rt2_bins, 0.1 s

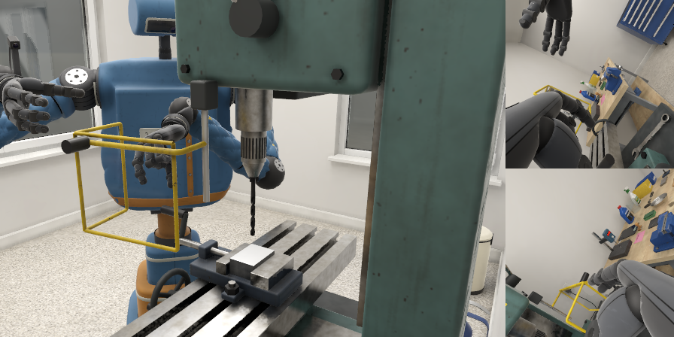R 563 -196 1273, 33 94 -12, 93 -34 -14, 96, tips 17 -13 122, 29 106 124, 6 107 125, -18 107 121. L 504 -31 1098, 59 8 -81, -65 65 -41, 39, tips 17 -8 123, 27 -83 124, 6 -44 73, -13 -40 66. Camera 1379 -16 1356, -94 20 -26, 21 98 1

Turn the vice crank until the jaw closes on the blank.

0 128 128 128 128 128 128 0 128 128 128 128 128 128 128 128 128 128 128 128 122 132 141 136 133 128 156 128 128 128 128 128 128 128 128 128 128 128 128
